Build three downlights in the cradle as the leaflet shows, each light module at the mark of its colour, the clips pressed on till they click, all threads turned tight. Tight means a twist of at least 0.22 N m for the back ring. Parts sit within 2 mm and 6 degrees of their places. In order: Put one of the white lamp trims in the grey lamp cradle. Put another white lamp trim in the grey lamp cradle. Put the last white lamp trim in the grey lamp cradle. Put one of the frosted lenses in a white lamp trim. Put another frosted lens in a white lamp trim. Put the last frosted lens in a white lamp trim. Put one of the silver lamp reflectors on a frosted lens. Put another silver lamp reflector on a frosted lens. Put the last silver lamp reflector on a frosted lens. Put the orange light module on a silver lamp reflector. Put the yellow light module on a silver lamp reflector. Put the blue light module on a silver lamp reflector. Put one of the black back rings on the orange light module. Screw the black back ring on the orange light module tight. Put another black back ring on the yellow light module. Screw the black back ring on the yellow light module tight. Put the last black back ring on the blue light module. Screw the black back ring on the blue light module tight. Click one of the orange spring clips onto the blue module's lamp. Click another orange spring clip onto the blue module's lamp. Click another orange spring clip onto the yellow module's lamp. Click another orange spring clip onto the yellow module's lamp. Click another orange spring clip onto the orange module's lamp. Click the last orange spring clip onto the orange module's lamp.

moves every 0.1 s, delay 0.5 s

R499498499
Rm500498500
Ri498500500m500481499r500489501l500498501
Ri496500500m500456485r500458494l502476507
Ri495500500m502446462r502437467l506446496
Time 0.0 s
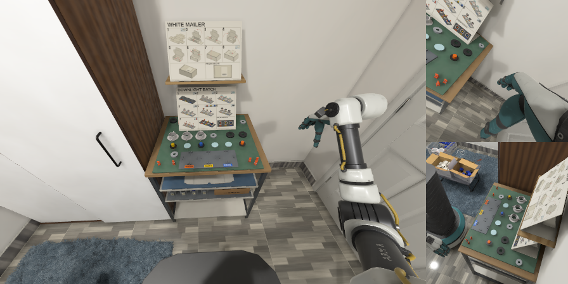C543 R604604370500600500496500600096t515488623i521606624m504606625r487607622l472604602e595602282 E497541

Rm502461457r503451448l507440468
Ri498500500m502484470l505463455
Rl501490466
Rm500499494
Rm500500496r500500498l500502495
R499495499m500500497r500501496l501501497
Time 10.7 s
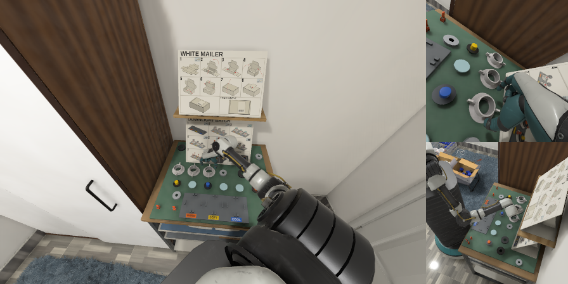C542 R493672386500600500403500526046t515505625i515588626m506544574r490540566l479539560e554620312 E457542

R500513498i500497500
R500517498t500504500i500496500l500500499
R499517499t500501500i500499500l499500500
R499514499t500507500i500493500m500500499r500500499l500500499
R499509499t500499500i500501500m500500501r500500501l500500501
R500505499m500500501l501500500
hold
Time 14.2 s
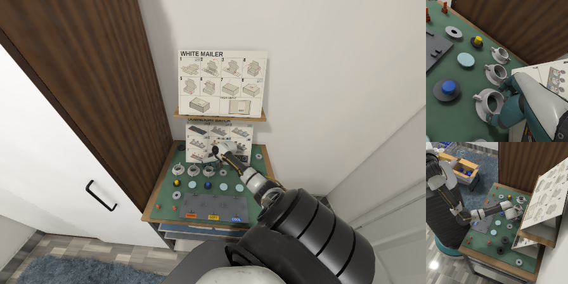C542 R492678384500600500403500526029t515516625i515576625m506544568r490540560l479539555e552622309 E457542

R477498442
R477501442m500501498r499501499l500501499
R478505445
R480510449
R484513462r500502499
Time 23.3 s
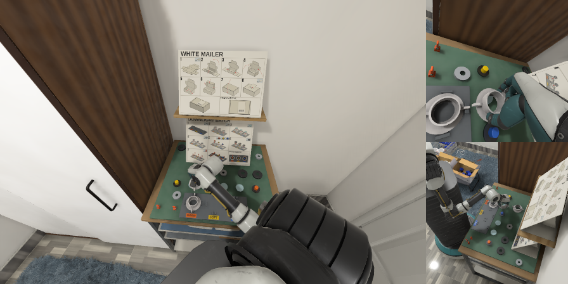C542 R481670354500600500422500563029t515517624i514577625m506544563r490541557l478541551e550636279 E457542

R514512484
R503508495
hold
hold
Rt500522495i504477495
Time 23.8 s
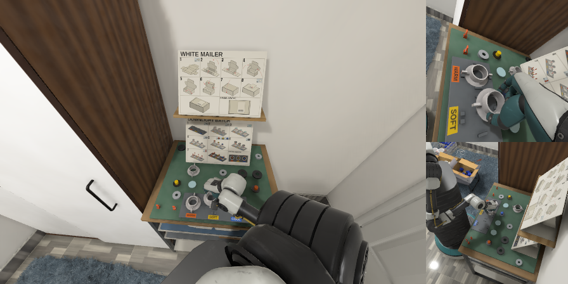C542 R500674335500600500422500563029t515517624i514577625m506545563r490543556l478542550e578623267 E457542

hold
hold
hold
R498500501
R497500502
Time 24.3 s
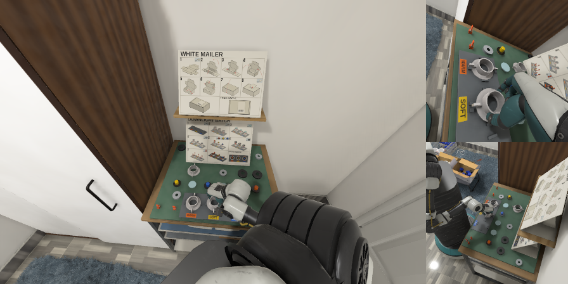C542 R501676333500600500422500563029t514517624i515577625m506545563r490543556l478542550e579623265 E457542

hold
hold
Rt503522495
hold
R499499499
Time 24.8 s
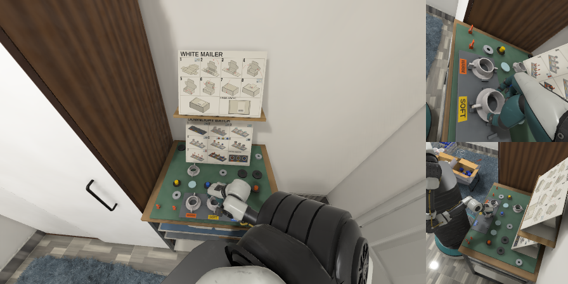C542 R501676334500600500422500563028t513517624i516577625m506545563r490543556l478542550e578623265 E457542

R499500498500503500500
R499501498500505500500
R499502498
R499503499
R499504500
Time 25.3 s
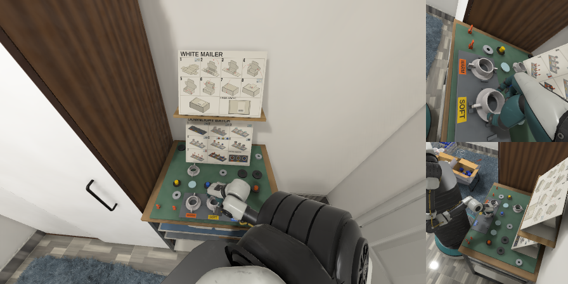C542 R501676334500600500422500563028t514518624i516577625m506545563r490543556l478542550e578623265 E457542

R499504501t504522495
R498504501
R498504500
R498503499
R499502499
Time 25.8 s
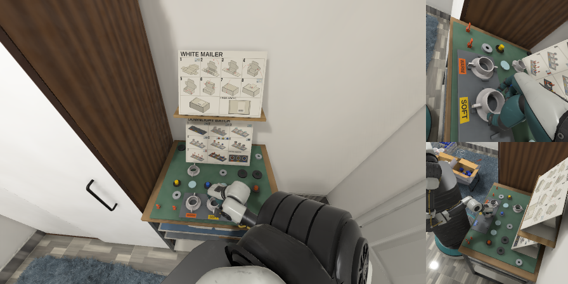C542 R501678333500600500425500566028t514518624i516577625m506545563r490543556l478542550e576625262 E457542

R499502499
hold
hold
R498499500500500500500i502478496
hold
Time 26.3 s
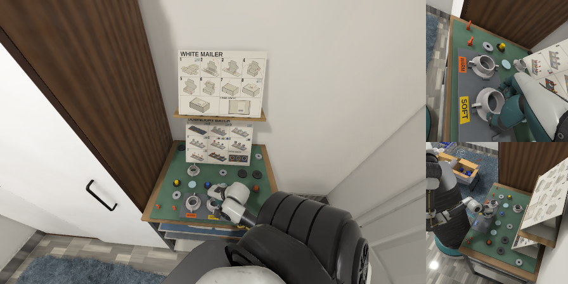C542 R501680333499600500425499566029t515517624i516577625m506545563r490543556l478542550e575625261 E457542

hold
hold
R498499500
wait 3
Rt503521496i501479496
R499500499t502510499i501490499
R499501499t500499500i501500500
R499502499500501499500t500498500i501502500
Rt500496500i500504500
Rt501489500i500511500m500499503r500498502l500499502
Rm500500506r500499504l500499503
Rt500494500i499505500m500500506r500497504l501498506
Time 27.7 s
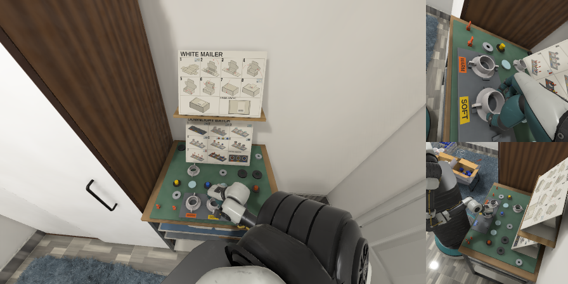C542 R501680333499600500425499566030t515516624i515578626m506545563r490543556l478542550e576625261 E457542

Rm500500506r500499506l501499503
R499494500m500499505r500500504
R499486500r500500504l500500502
R495481505500501500500m500500502
R490481515500503500500r500500502
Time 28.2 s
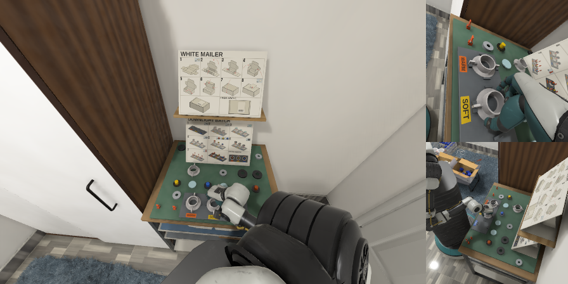C542 R501681333500600500425500566047t515505624i515589626m506544568r490541559l478540554e575626260 E457542

R482485527500508500500l500500502
R476490537500514500500r500500501
R475495538499518500500
R477497534500520499500
R481498529500521499500l501499501
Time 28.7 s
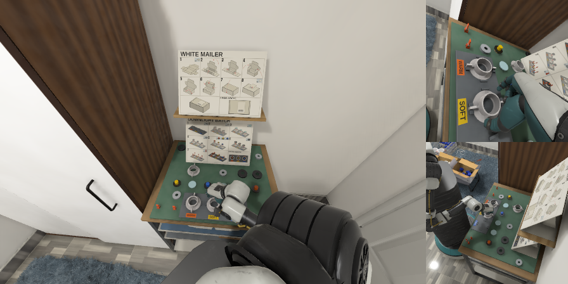C542 R500675335500600500426499568046t515505624i515588626m506543574r490540565l478540557e575625264 E457542

R483498526501521500500
R485499524501521500500
R486499522500520499500
R486499520500520499500
R487498520500520500500
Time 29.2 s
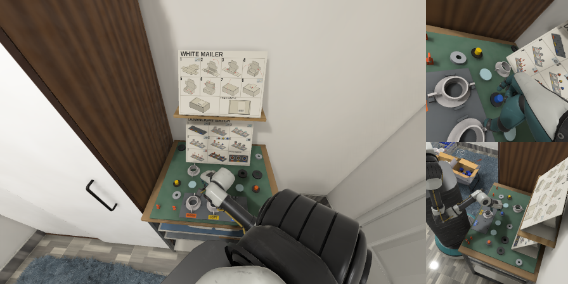C542 R490672352500600500449500586046t515505624i515588626m506543574r490540566l478539559e552636270 E457542

R487499518501521500500
R488499518501521500500
R489499517500520499500
R490498516500520499500
R490498516500520500500
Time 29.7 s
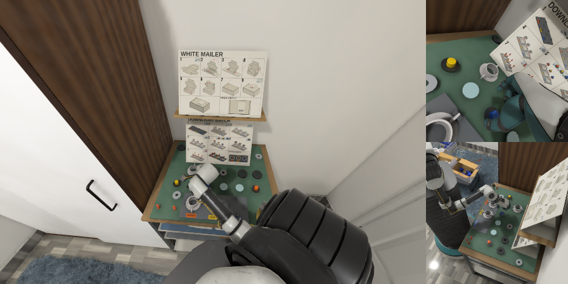C542 R483672363500600499482501598046t515505624i515588626m506543574r490540566l479539560e533639275 E457542

R489499515501520500500
R490498515501520500500
R490498514500520499500
R491498514500521500500
R491498514500521500500
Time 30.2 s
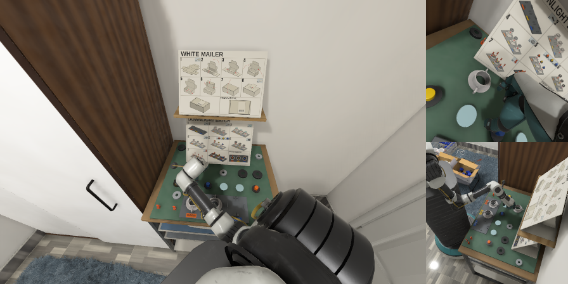C542 R478672372500600499518501598046t515505624i515588626m506543574r490540566l479539560e518637282 E457542

R492499513500520500500
R491498513500520500500
R491498512500520500500
R492498512500520500500
R493498510500517500500
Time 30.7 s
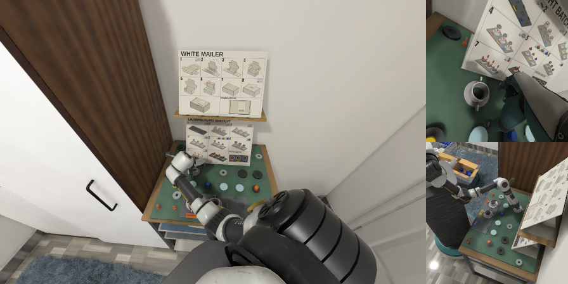C542 R474672380500600500551500586046t515505624i515588626m506544574r490540566l479539560e505632291 E457542

R495498508501512500500
R497498504500507500500
R499498501500503500500
hold
hold
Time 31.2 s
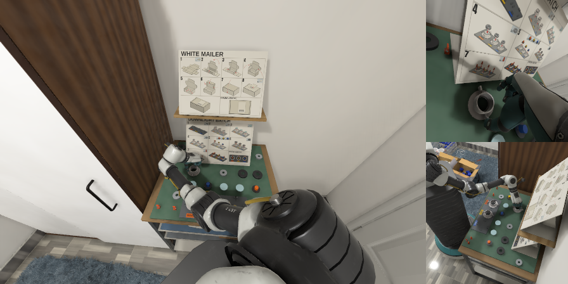C542 R469672387500600500578500563046t515505624i515588626m506543574r490540566l479539560e494622302 E457542

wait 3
R501498498
hold
hold
R500498498
hold
Rt500501500
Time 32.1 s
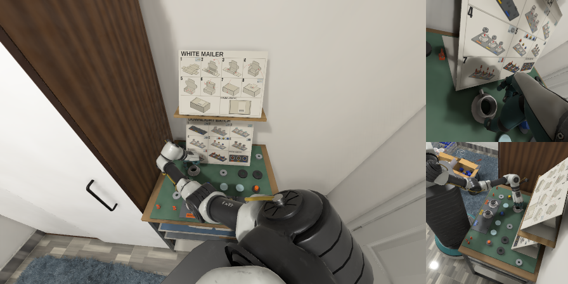C542 R469672388500600500580500560046t515505624i515588626m506543574r490540566l479539560e492619305 E457542

R500502498t500504500i500497500
R501507498500501500500
R501514498i500497500
R501517499500502500500t501504500i501497500l500500499
R501517499t501511500i501490500m500500498r500500498l500500498
R501513499t500504500i500496500m501500500r500500499l500500499
R500508499t500497500i500503500m500500501r500500501l500500501
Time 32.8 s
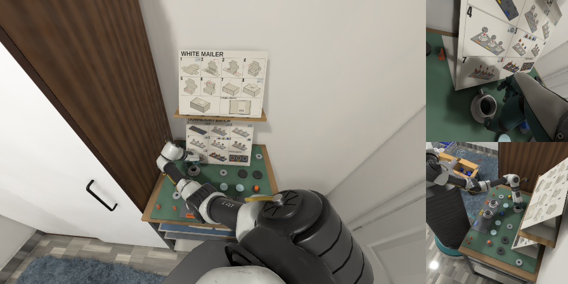C542 R469674387500600500581500559042t515508624i515586626m506543574r490540566l479539560e492619304 E457542

R500504499t500494500
Rt500496500
hold
hold
Rt500506500i500496500
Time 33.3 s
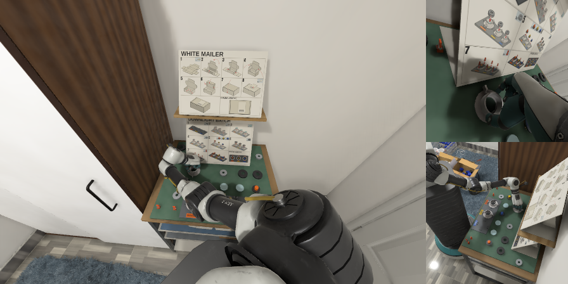C542 R470681387500600499582501558033t515514624i515580626m507543573r490540565l479539558e491618306 E457542

hold
Ri500496500
Rt500504500i500495500
Ri500495500
Rt500499500i500499500
Rt501508499i501492499m500500499r500500498l500500499
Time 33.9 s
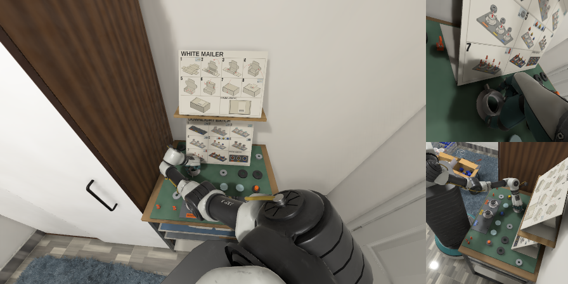C542 R469682388500600500582501558034t515514624i515582626m506544574r490540566l479539560e491618306 E457542

Rt501517497i501484497m500500497r500500497l501500497
R500497499t501522496i502479496r500500497
R500491498m500500497r500500497l501501497
R502483498t501523495i502478495m500500497r500500497
R510473494t502523495m500500497r500500497l500500498
R522469490m500500497r500500497l500500498
R537475482
R548485477m500500497r500501497l500501498
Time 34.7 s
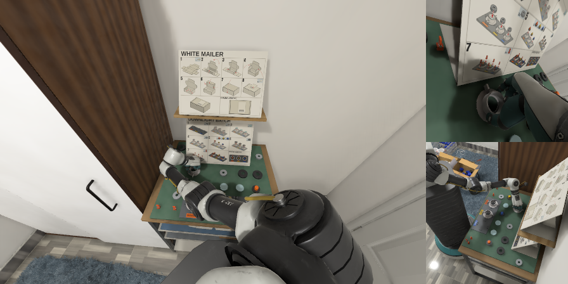C542 R469682388500600500582501558029t515517624i515577625m506544571r490540563l479539557e491618306 E457542

R553494472
R553497470m500500497l500501498
R549498467r499501499
R546498464
R543498459m500501499r500501499l500501499
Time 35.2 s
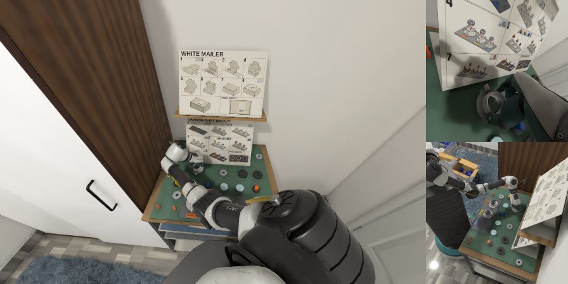C542 R480671383499600500582501558028t515517624i515577625m506544567r490540559l479540554e504628298 E457542

R542498455
R538498453
R535499451r499501499
R531500448500501499500
R528502448
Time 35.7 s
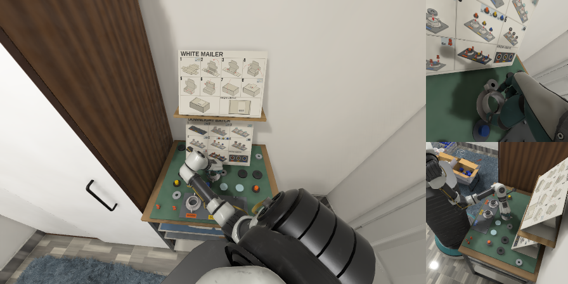C542 R505670367499600500581501558028t515517624i515577625m506544564r490542557l478541552e529638284 E457542

R522508454
R517513464
R509514479
R503510492
R499505499
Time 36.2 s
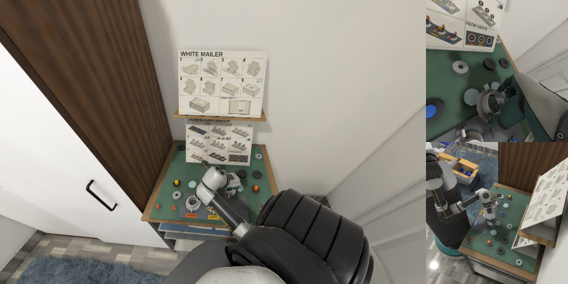C542 R522670343500600500582500558029t515517624i515577625m506545563r490543556l478542551e549637262 E457542

hold
R498499500
hold
hold
hold
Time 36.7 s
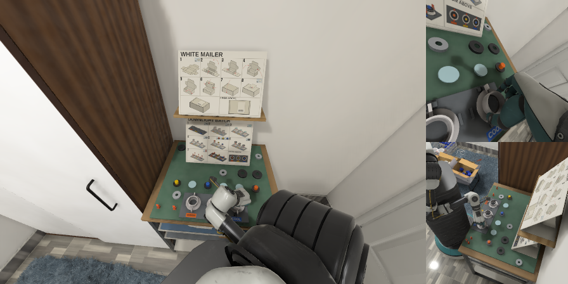C542 R529676331500600500582500557029t515517624i515577625m506545563r489543556l478542551e554635251 E457542

hold
R498499502
hold
R498499501
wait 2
R498499499t501522495
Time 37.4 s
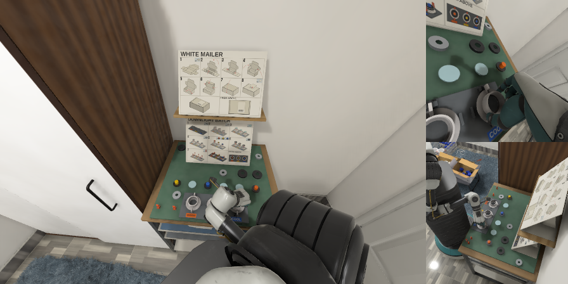C542 R529676331500600500582500557029t515517624i515577625m506545563r489543556l478542551e554635251 E457542

R498500498500502500500
R497501498500504500500
R497502499
R498503500
R499504500
R499504499
R499504499
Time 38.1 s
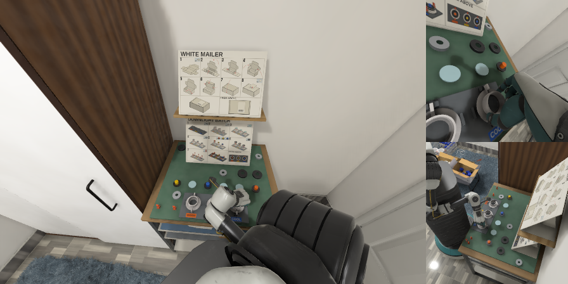C542 R528677331500600500583500556029t515517624i515577625m506545563r489543556l478542551e553635251 E457542

R499503500
R499503500
hold
R499503499
hold
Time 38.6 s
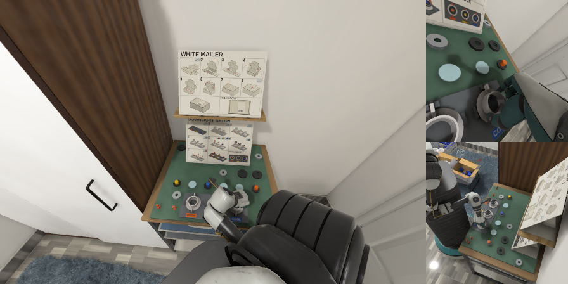C542 R528679331500600500584500554029t515517624i515577625m506545563r489543556l478542551e552636251 E457542

hold
R499499500
hold
hold
hold
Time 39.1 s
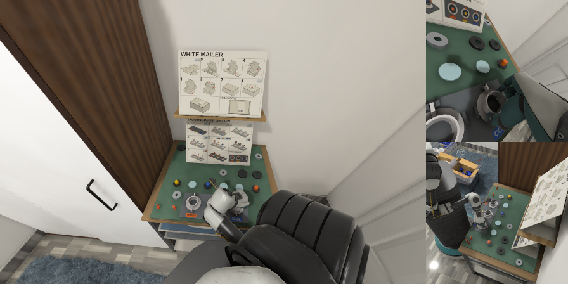C542 R528680331500600500584500554029t515517624i514577625m506545563r489543556l478542551e552636251 E457542

hold
R499499500
hold
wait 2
Rt500514498i502485498
R499501500t500503500i500496500
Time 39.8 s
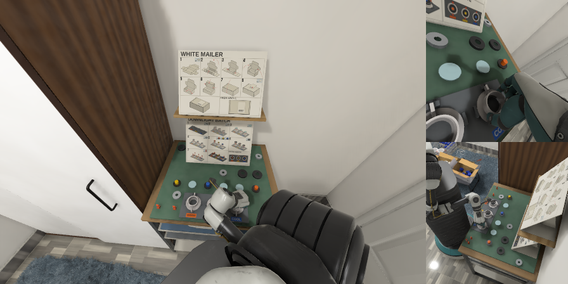C542 R528679331500600500584500554029t514517624i514577625m506545563r489543556l478542551e552636251 E457542

R499503499t500499500i500502500
Rt500497500i500503500
Rt500493500i500506500m500500501r500500501l500500501
Rt500492500i500506500m500499505r500499504l500498504
Ri501504500m500500506l500499503
Rt501498500i501501500m500500506r500498506l501498505
R499496500m500500506r500500504l500500503
R499490500r500500504l500500502
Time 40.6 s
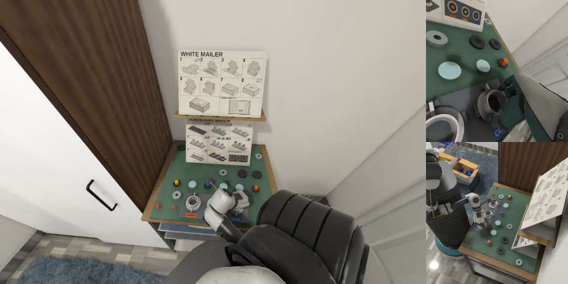C542 R528680331500600500584500554037t514512624i514583625m506545564r490542556l478542551e552636251 E457542

R500484502t500501500l501500502
R501481508500498500500m500500501r500500502
R504482517500495500500
R510487532500492500500r500499501l500500501
R515492544500490500500
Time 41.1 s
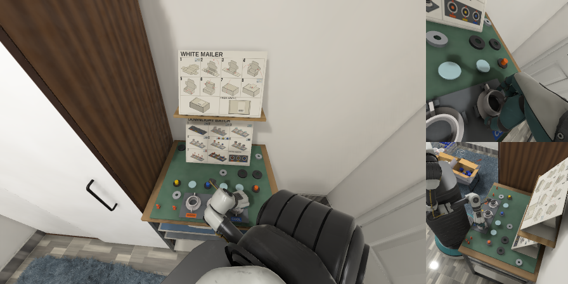C542 R528678331500600500584500554041t515508624i515585625m506544573r490541564l478540557e552636251 E457542

R517496549500489500500r500499501l500499501
R515498544500490500500
R511498532500493500500
R506498520500496499500
R502498509
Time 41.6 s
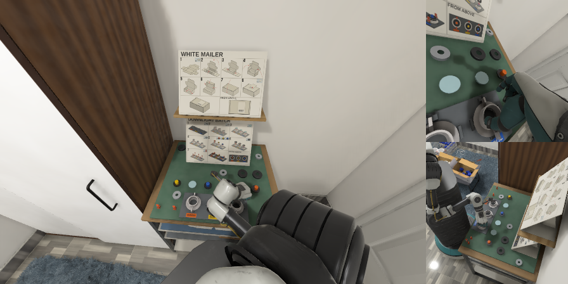C542 R533672345500600500577500564041t515509624i515585625m506544574r490540566l478540559e564632265 E457542

hold
hold
hold
R498506500t500505500i500495500
R497513500
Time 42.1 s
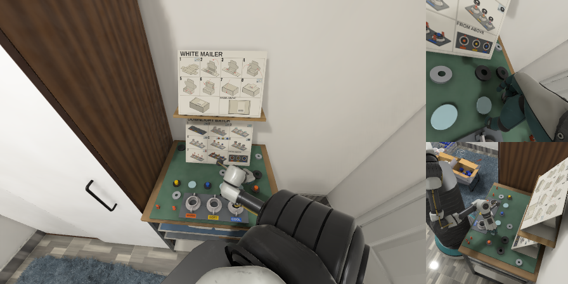C542 R537672356500600499571500570041t515509624i515585625m506544574r490540566l478539560e574624279 E457542

R496520500t500502500i500499500
R497520501t500506500i500495500m500500499r500501499l501500499
R498519500t500501500i500497500m500500501l501500500
R499514500t500506500i500493499m500500499r500500499l501500499
R499508500t500498500i500502500m500500501r500500501l500500501
R499504500
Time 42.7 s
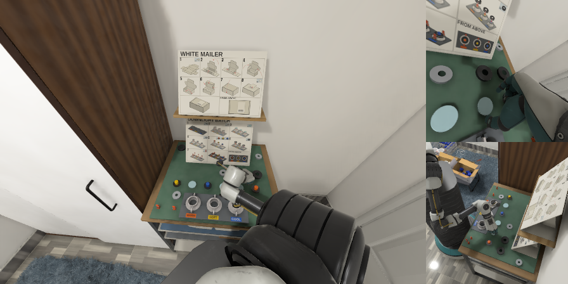C542 R537677357500600500571500570035t515513624i515581625m506544574r490540566l478539560e571627277 E457542

hold
hold
hold
Rt500505500i500495500
R499499500
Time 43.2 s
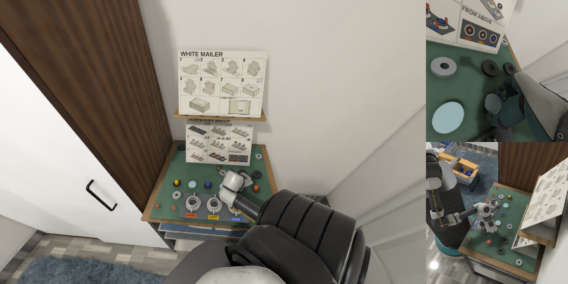C542 R537683357500600500571500570030t515516624i515578625m506544574r490540566l479539559e568629275 E457542

Rt500505500i500495500
Rt500504500i500495500
Rt500499500i500499500
Rt500504500i500495499m500500499r500500499l500500499
Rt501509499i501491498m500500497r500500497l501500497
Rt501512498i501489498
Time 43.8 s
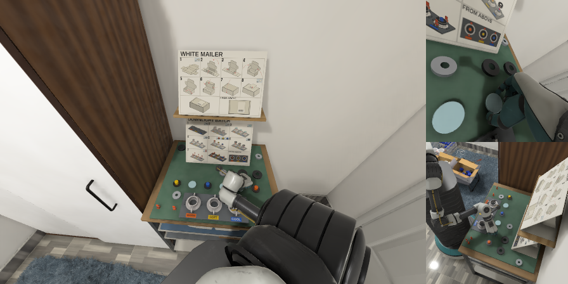C542 R537684357500600500571500570026t515518624i515575626m506544574r490540566l478539560e568629275 E457542

R499498500500499500500m500500497r500500497l501501497
R499491500500498500500t501512498i501489498m500500497r500500497l501501497
R498484498500496500500m500500497r500500497
R496476491500491500500m500500497r500500497l500500498
R494474482500486500500
R491477473500483500500t500512498m500500497r500501497l500500498
R489484466500482500500
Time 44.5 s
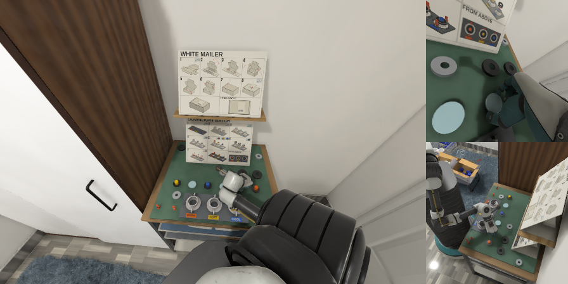C542 R537684357500600500571500571025t515519624i515574625m506544571r490540563l479539556e569629275 E457542

R487490462500481500500m500500497r500501498l500501498
R486494461500481500500
R487498463500482500500m500501498r500501498l500501499
R489502468500485500500
R492504480500490500500
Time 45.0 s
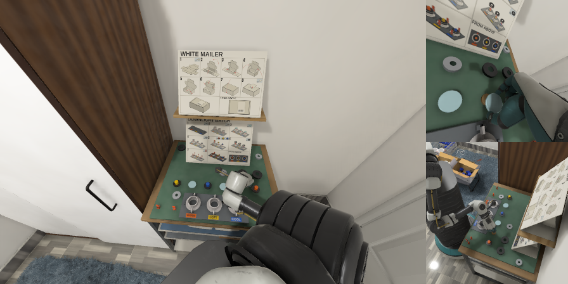C542 R534673349500600500555500584025t515519624i515574625m506544566r490541559l479540553e578623269 E457542

R496505491500495500500
hold
R499501500
hold
hold
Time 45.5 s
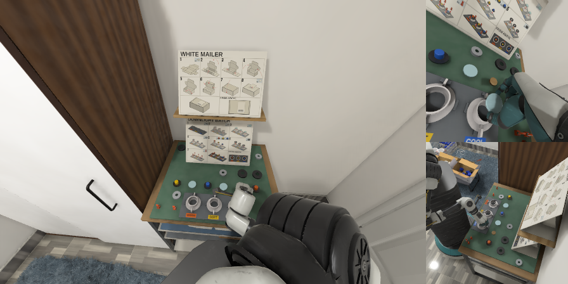C542 R529672332500600501528499596025t515519624i515574625m506545563r490542556l478541551e577622249 E457542

R498499500
hold
R498500500
R499502500
R499503500
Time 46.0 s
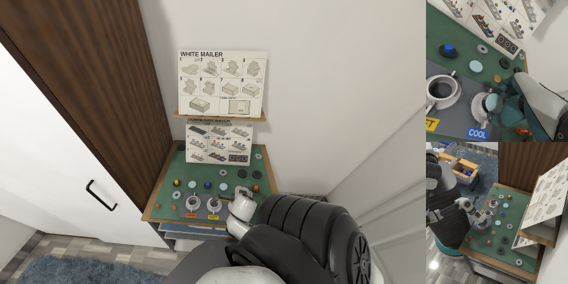C542 R529673331500600500526500597025t515519624i515574625m506545563r490542556l478541551e577622248 E457542

R499504500
R498504500
R498504500
R499503500
R499498500
R499497500
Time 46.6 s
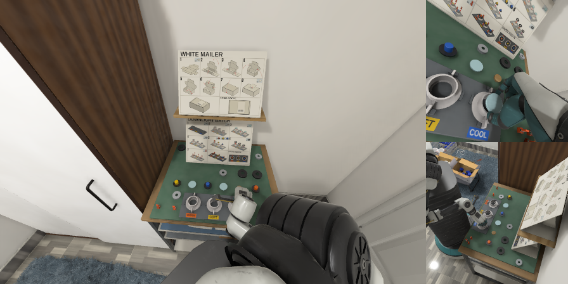C542 R529675331500600500526500597025t515519624i515574625m506545563r490542556l478541551e577622247 E457542

hold
Rt502512498r499501500l500501500
hold
hold
R499496500
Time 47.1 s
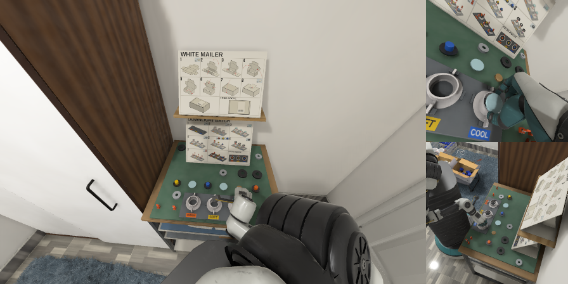C542 R529675331500600500526500597025t514519624i515574625m506545563r490542556l478541551e577622248 E457542

R499494500
hold
R498497500
hold
hold
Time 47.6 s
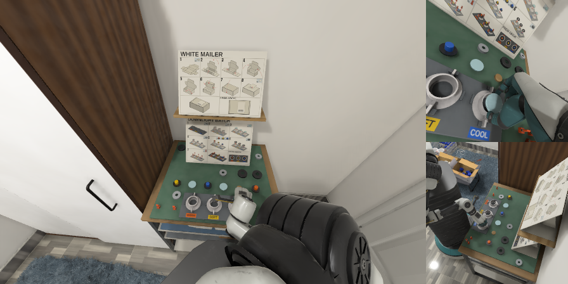C542 R529675331500600500526500597025t515519624i515574625m506545563r489543556l478542551e577622247 E457542

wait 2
R498500501
R498501502
R498502501
R498502500
R498503500
R498503500
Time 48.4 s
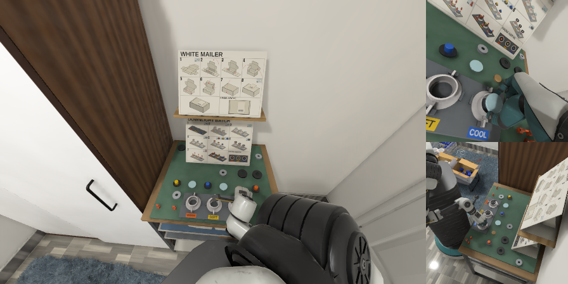C542 R529674331500600500526500597025t515519624i515574625m506545563r489543556l478542551e577622248 E457542

R499503500499499500500
hold
R499501500500500500500
hold
hold
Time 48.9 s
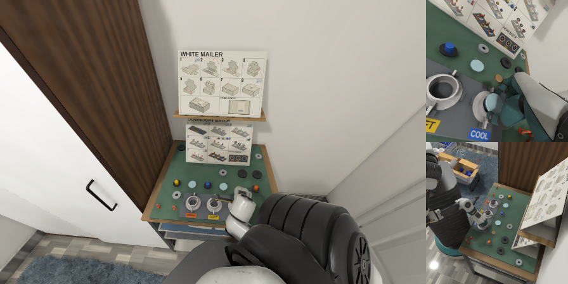C542 R528676331500600500526500597025t515519624i515574625m506545563r489543556l478542551e576623248 E457542

hold
Rt500506499i500494499
Rt500499500i500499500
Rt500498500i500502500
Rt500496500i500504500
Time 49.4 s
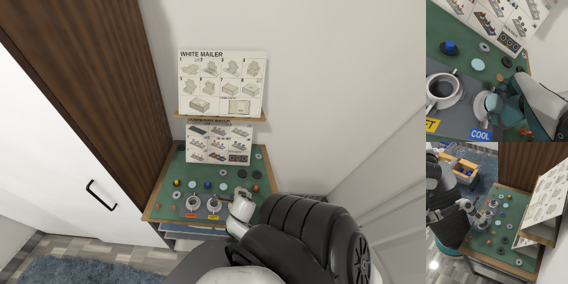C542 R528677331500600500526500597025t515519624i515574625m506545563r489543556l478542551e576623248 E457542

Rt500495500i500506500m500499503r500499502l500499501
Rm500499506r500499504l501498505
Rt500498500m500500506l500499503
Rm500500506r500499506l501498503
Rm500500505l501498503
Rr500499504l501499503
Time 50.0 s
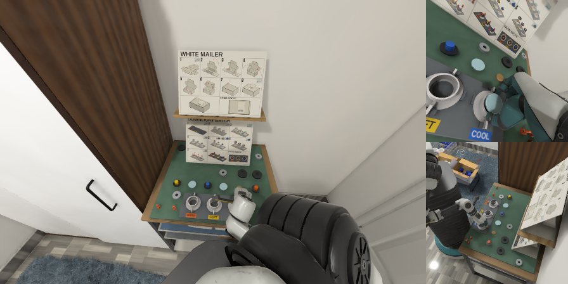C542 R528677331500600500526500597030t515516624i515577625m506545563r489543556l478542551e576623248 E457542

Rm500500502r500500502
Rr500500502l500500502
hold
Rt500496500i500504500
R498495500500499500500
